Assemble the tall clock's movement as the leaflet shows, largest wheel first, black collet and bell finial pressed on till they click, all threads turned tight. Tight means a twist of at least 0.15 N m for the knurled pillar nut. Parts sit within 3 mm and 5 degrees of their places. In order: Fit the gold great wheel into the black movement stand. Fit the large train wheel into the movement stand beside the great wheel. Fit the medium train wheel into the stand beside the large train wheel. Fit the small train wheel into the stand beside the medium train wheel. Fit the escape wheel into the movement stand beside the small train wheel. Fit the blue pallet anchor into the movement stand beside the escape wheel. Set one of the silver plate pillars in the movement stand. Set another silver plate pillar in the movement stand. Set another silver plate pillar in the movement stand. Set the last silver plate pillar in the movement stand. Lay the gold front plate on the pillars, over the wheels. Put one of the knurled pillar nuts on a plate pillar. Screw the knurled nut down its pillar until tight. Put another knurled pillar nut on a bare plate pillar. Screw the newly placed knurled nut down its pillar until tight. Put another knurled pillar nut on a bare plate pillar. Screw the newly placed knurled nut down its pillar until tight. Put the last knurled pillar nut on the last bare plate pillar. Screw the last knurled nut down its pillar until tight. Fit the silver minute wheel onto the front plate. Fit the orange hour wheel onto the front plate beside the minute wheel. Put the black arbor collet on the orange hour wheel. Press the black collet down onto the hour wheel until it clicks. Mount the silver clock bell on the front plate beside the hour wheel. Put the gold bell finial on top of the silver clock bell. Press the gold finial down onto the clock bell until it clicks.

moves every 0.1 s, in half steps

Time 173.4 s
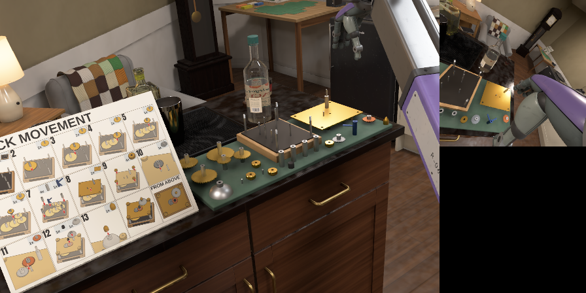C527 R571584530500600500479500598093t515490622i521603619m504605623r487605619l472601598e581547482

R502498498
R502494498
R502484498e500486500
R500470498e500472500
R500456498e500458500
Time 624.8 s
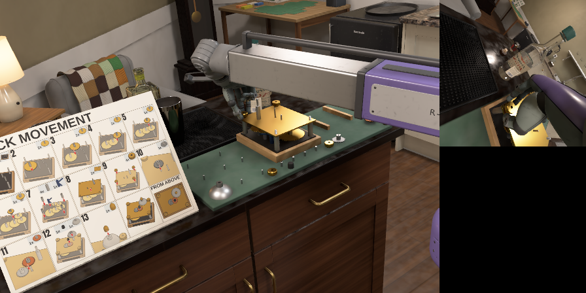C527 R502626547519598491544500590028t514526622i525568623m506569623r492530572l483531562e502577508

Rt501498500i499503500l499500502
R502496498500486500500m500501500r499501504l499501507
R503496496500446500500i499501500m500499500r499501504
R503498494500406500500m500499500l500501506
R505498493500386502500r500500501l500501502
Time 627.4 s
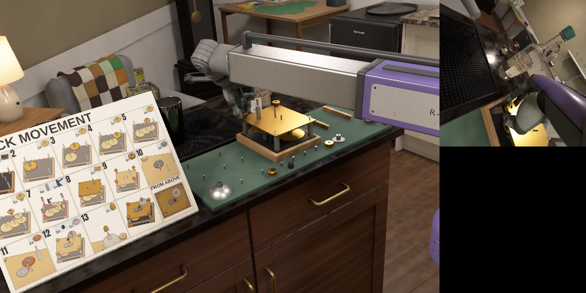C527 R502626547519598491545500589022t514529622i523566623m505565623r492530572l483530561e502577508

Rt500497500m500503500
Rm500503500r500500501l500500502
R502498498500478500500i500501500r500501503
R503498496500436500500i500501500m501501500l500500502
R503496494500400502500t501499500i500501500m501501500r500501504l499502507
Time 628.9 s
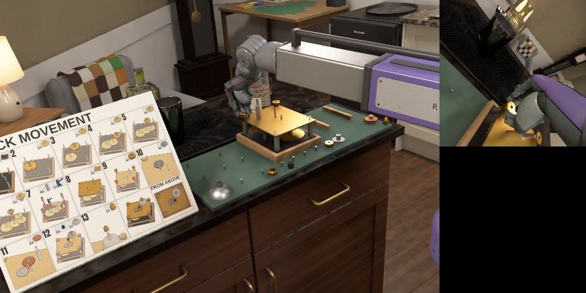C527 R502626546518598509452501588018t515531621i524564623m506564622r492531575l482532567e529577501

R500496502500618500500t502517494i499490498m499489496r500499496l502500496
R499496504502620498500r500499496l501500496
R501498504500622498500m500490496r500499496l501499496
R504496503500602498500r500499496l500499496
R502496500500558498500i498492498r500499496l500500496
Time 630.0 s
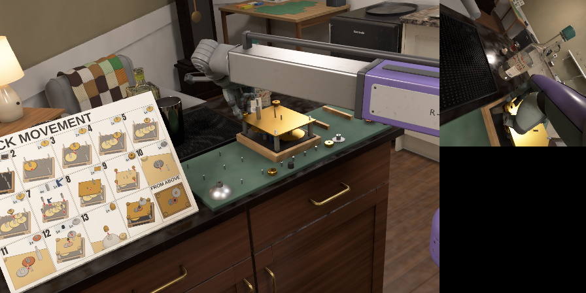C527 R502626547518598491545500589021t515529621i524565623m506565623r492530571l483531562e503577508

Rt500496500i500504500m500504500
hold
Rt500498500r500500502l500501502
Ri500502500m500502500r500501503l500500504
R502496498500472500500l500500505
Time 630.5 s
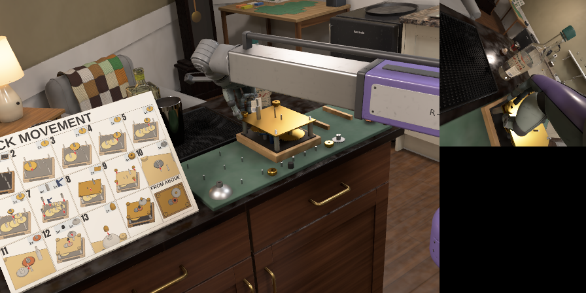C527 R502626547519598491543500590029t515526621i524569623m506569623r492530574l483531564e503577508

R503496496500426500500t500499500r499501503l499501506
R503496492500394500500i499500500r499501503
R503498492500382502500i499499500r500500503l499502504
R503498492500380502500t500503501i500496500m501496500r500500501l500501503
R505498495502382502500t500504501i500494500m501495500
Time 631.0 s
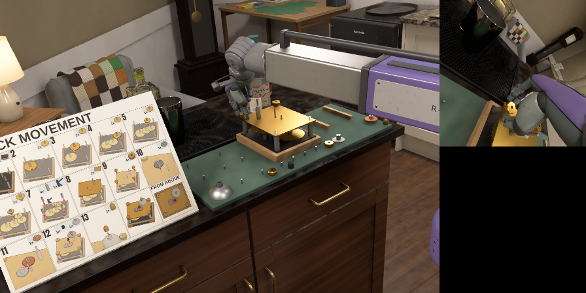C527 R502626546520598508454502589026t515526622i524567623m506568623r491531578l482532570e523577501

R505496497503410505500t500504500i500494500m500495500
R504496499501454504500t500505500m500496500
Rt500504498m500498499l501500500
Rt501511497i499494499m500495498r500499496l501500497
R502498498500530502500t502518493i499490497m499492496l502499496
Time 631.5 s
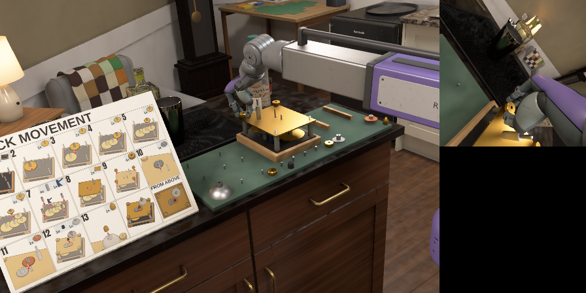C527 R502626546515598514431500573018t515530622i524563623m506564623r491531577l482532569e533577503

R502498500500574500500t502519493m499491496r500499496l502499496
R500498502500606500500t502519493i498489497m499490496r500499496l502499496
R499496504500620500500t502518494r500499496l501499496
R501496504500622498500r500499496l501499496
R504496503500620498500m500491497r500499496l501499496
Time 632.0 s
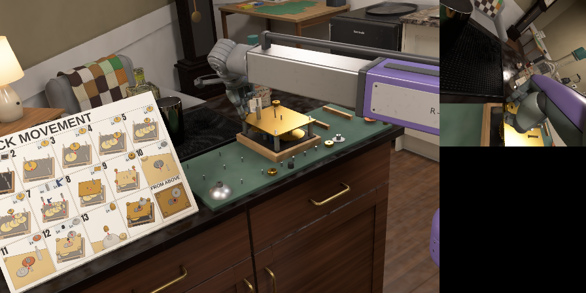C527 R502626547519598496516501599017t514531622i524562623m505563622r492529571l484530562e513577503

R504496501503592496500t503518493r500499496
R504496501501548496500m500492497
Rt501509497i499495499m500496498r500500499
R504496499500498500500t499500500i500501500m500500499r500501502l500500502
Rt500499500m500501500
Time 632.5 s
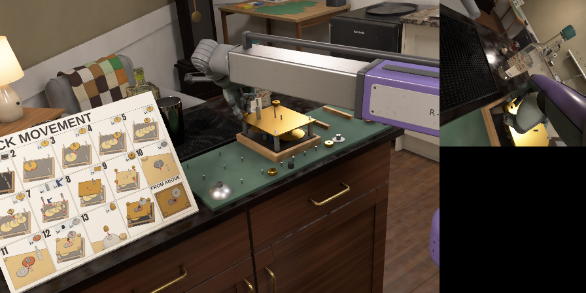C527 R502626547518598491545500589019t514530622i524564623m506564622r492529570l484530560e503577508

R502496498500498500500
Rt500499500i500501500m500501500
Rm500502500
Rt500496500i500504500m500504500
hold
Rr500500501l500501502
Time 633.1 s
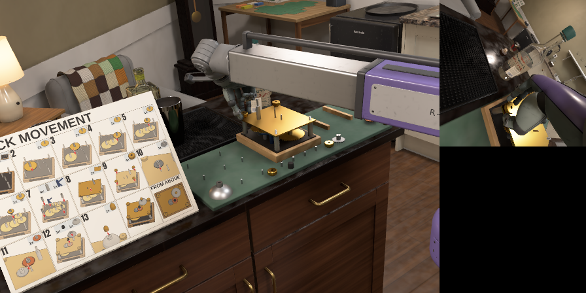C527 R502626547518598491544500590027t514526622i524568623m506568622r492530571l484530561e503577508

R502498498500496500500i500502500m500501500r500501503l499501504
R503498496500458500500m500501500l499500504
R503498494500416500500m501501500r499501503l499502507
R503496492500388500500r499501504
R503496492500382502500t500502500i500499500m500499500l500502505
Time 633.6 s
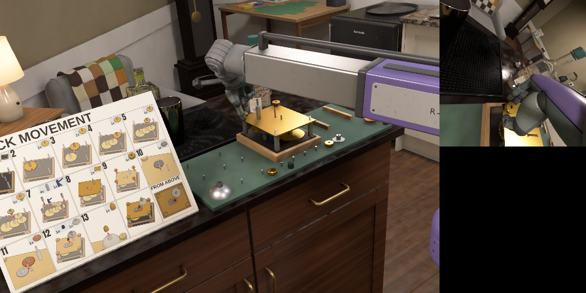C527 R502626547522598499499501600030t515525622i524569623m506570623r491531577l482531568e514577502

R503498492502380502500t500505500i500496500m500496500
R507498495501386504500i500496500
R507496497501422504500t500505500i500495500m500496500
R504494501501464504500t501500500i499499500m500501500
Rt501507498i499497499m500497499r500499498l501500499
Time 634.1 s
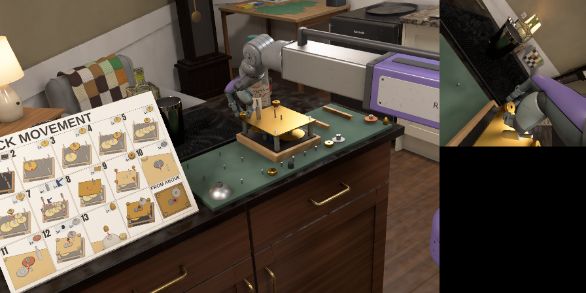C527 R502626546515598515430500572021t515529622i524565623m506566623r491532579l482532570e533577503

R502498498500504502500t501515494i499494498m500494497r500499496l501499497
R502498500500542500500t501513495m500494498l502499496
R500498502500586500500t501510497i499496499m500497499r500499496l502499496
R498498502500614500500t501510497i499495499m500496499r500499496l502500496
R499498504500620500500t502512496i499494499m499494498r500499496l501499496
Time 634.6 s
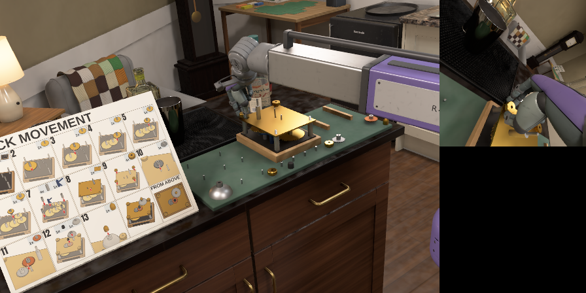C527 R502626546519598505471500596018t514531621i524564622m506565622r491530574l483531565e522577500

R501496504500622498500t503514495i499493498r500499496l501499496
R503496505500616498500t503516494i499492498m500492497r500499496l501500496
R504496503501580496500m500493497r500499496
R502496500501536496500t502514496i499493499m500494498l500500499
R502496498500506498500t501506499i499498500m500498500r500500501l500500501
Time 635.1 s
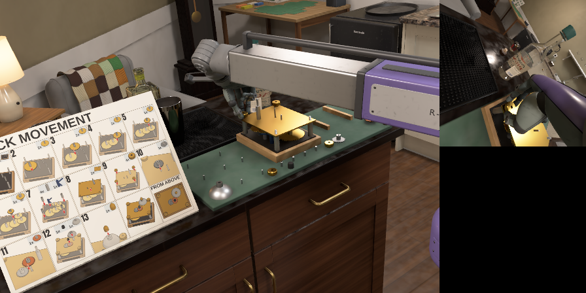C527 R502626547518598491546500589017t514531621i524563622m506564622r491529569l484530559e502577508

Rt501500500i500501500m500501500
Rt500499500
R504498499500498500500i500501499m500501499l500500501
Rt500499500i500501500
Rt500498499i500503500m500502500
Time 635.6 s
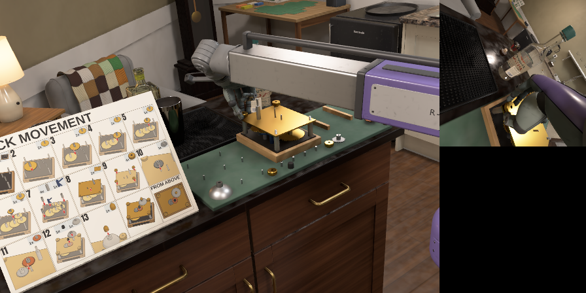C527 R502626547518598491544500590021t514529622i524565622m506566622r491529571l484530560e503577508

hold
R502498498500480500500i500501500
R501498496500436500500t501498500i500501500m500502500r500501503l500500503
R503496494500400500500t501498501m500502501
R503496492500384502500i499502500m500502501r500501503l499501507
